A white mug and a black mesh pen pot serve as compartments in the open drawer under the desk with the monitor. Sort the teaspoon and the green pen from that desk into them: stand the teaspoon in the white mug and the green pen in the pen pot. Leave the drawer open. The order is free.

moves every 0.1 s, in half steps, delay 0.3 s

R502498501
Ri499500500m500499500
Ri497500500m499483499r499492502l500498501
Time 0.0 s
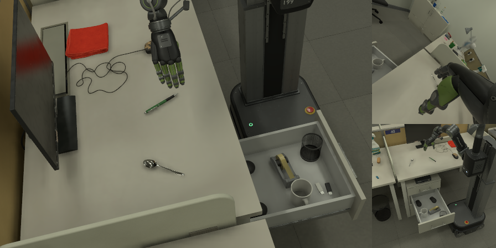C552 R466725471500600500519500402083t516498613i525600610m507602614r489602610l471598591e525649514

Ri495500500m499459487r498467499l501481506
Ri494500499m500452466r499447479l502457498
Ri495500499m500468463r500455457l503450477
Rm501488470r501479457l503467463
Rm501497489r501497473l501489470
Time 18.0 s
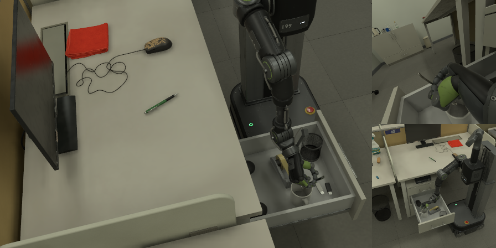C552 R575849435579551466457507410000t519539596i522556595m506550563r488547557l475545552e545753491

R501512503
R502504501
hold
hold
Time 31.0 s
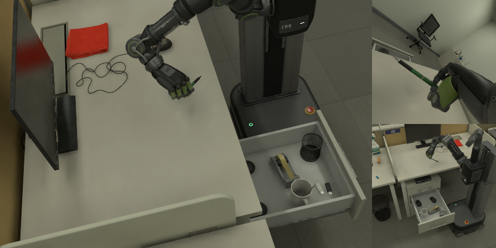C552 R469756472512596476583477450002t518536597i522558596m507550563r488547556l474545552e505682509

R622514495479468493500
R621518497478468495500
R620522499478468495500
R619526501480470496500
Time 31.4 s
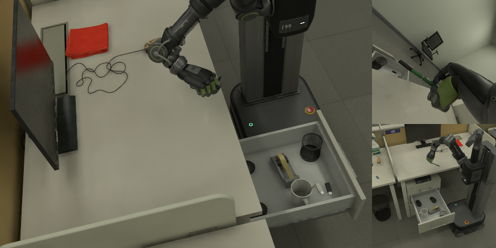C552 R492756470521592468590469471002t518536597i522558596m507550563r488547556l474545552e514678512

R618528502478470495500
R618528504478470495500
R618530509478468495500e512500498
R617534511478468495500
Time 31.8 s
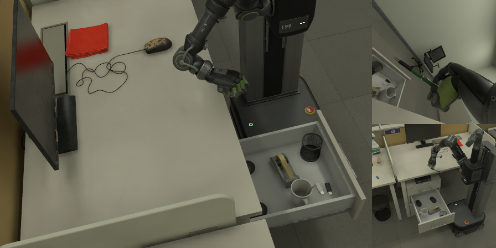C552 R514760469531586461593464494002t518536597i522558596m507550563r488547556l474545552e521676513

R614538513476468496500
R611544515474468495500t501504498
R603548518474468495500
R596554519475466494500
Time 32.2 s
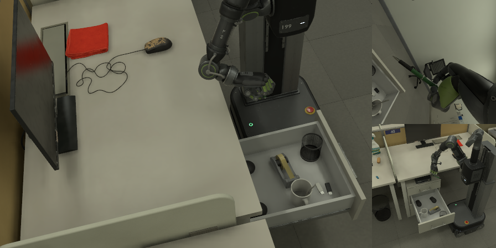C552 R536766471542580456591462518002t518536597i522558596m507550563r488547556l474545552e525676513

R583558520473468493500
R576562521473468493500
R567566522473470493500
R564570523473468493500
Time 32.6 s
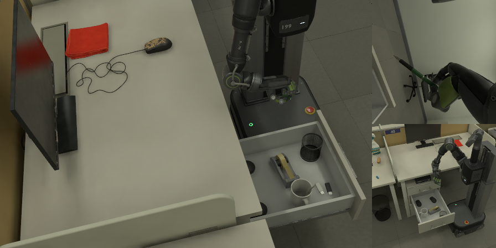C552 R556774474554571454583465543002t519536597i522558596m507550563r488547556l474545552e526680507

R557572524473470493500
R554574525471470492500
R549574527471472492500
R547576528471470492500
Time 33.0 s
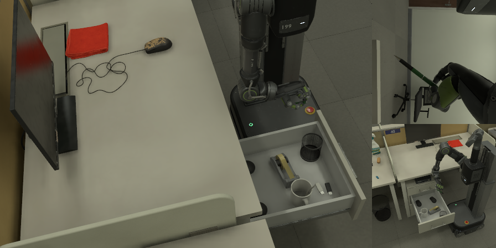C552 R569786477566560455571471564002t519536597i522558596m507550563r488547556l474545552e527690497

R542578529471472492500
R540578528471472492500
R538578529471472492500
R536576528471472492500
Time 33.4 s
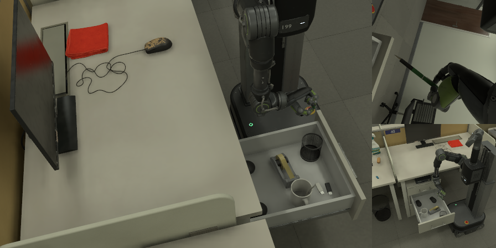C552 R579800482578548459555481581002t519536597i522558596m507550563r488547556l474545552e531705488

R530570528473476493500
R527562524475480494500
R520548519480484496500
R513536514486488498500
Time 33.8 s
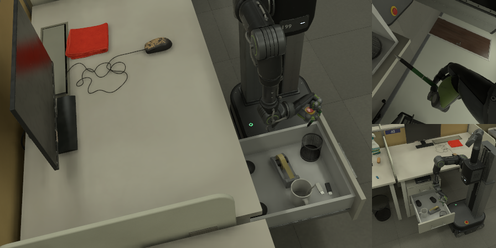C552 R586815488587535466538495592002t519536597i522558596m507550563r488547556l474545552e536720485

R507520509492492499500
hold
hold
hold
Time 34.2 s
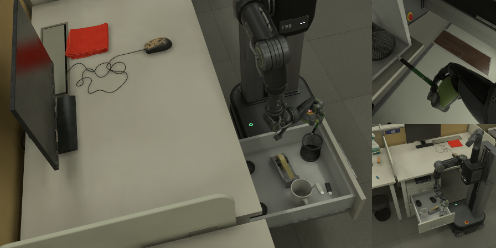C552 R591825492592527473527507596002t519536597i522558596m507550563r488547556l474545552e539731485

R502512496503502499500
R504528491508502497500
R503544488510502496500
R498552488509500495500
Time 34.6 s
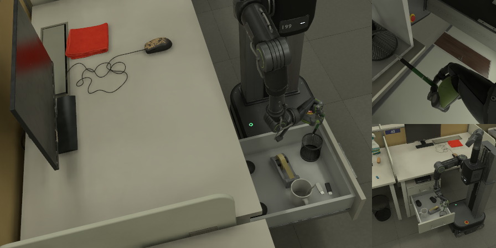C552 R591826492593527474525508596002t519536597i522558596m507550563r488547556l474545552e539732485

R494562493508500497500
R492568494506500496500
R493568497
R494562499
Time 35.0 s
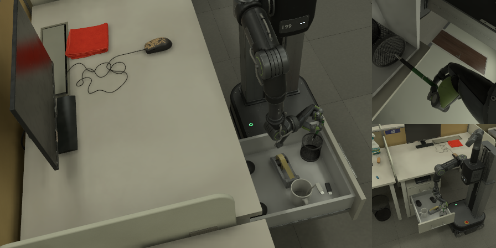C552 R591834490593525475526501597002t519536597i522558596m507550563r488547556l474545552e539741486

R495552502
R497542503
R497532501
R497522501
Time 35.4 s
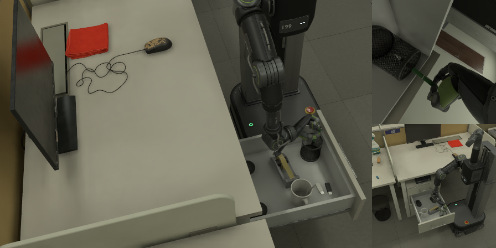C552 R590846489594524476525499597002t519536597i522558596m507550563r488547556l474545552e537756490

hold
R499504502
hold
hold
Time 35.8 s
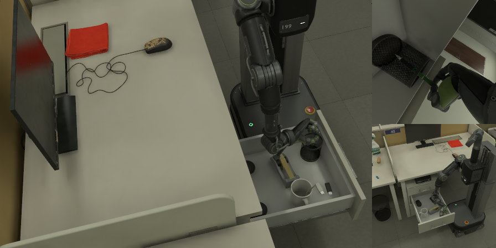C552 R589852490594524475526499597002t519536597i522558596m507550563r488547556l474545552e536764495

hold
Rt500502499i500499499
Rt501500500i500499500
Rt500499500i500501500
Rt500498500i500502500
Rt500497500
Rt500497500i500503501
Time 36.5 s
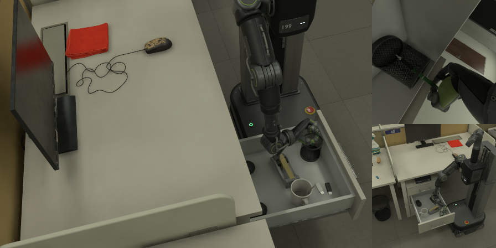C552 R589852490594525475526499597002t519536597i522559596m507550563r488547556l474545552e536764495

Rt500492501i499511502m500500504r500500502l500500502
Rt500487501i498516502m500500505r500498503l500500503
Rt499483505i497518500m500500505r500499505
Rt498484510i496518505m500500504l500500502
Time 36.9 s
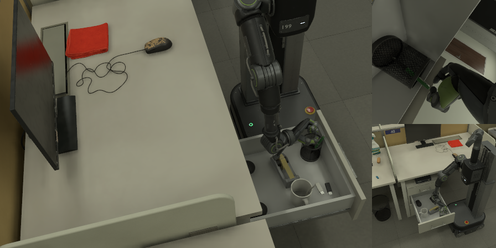C552 R589852490594525475526499597007t519533597i522562596m507550563r488547556l474545552e536764495

Rt497484514i496517511r500500504l500499503
Rt498481512i498513512m500500502
Ri499511506
Ri500507500
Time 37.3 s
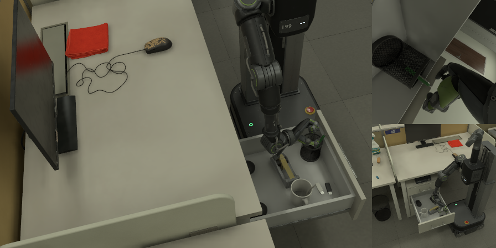C552 R589852490594525475526499597032t518517602i519581599m507550569r488546561l474545555e536764495

hold
hold
hold
hold
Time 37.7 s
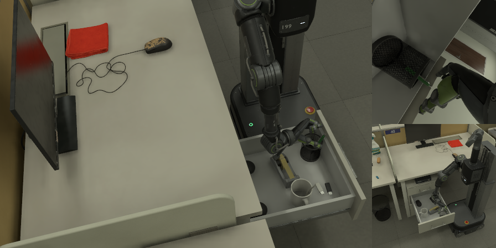C552 R589852490594525475526499597060t516498614i517598610m507550570r488546563l474544558e536764495

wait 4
R500492500
R496478500
R491458501
R486440503
R486418503e496412459
R486400503
R491388501
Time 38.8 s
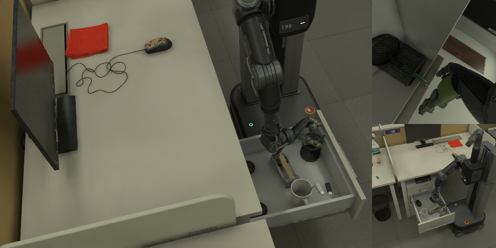C552 R588849490594525475526499597060t516498614i517598609m507550570r488546563l474544558e536760492

R496392500
R500406500
R504422502
R504446502
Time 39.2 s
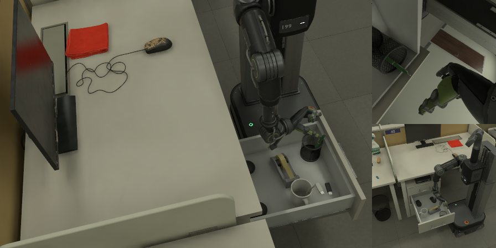C552 R585829490593525475526499596060t516498614i517599609m507550570r488546563l474544558e536736484

R504472502
R502492501
hold
hold
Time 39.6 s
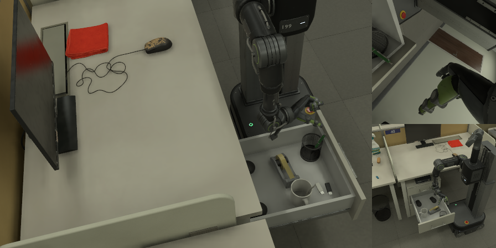C552 R586817490593525475526499596060t516498614i517599609m507550570r488546563l474544558e536726484

hold
hold
hold
hold
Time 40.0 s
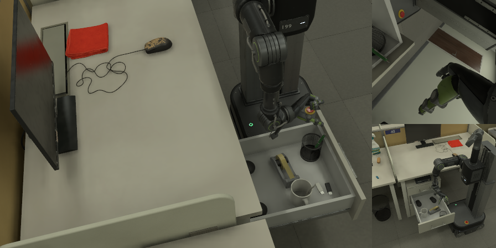C552 R586816490594525475526499597060t516498614i517599609m507550570r488546563l474544558e536725484

hold
hold
hold
hold
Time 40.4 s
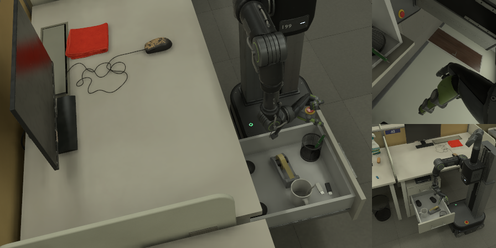C552 R586816490594525475526499597060t516498614i517599609m507550570r488546563l474544558e536725484

hold
hold
hold
hold
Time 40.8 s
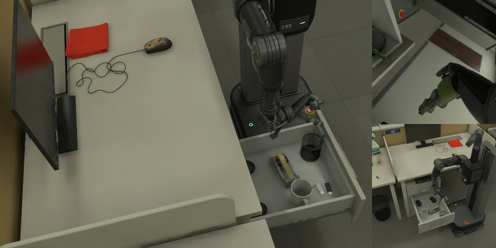C552 R586816490594525475526499597060t516498614i517599609m507550570r488546563l474544558e536725484

done
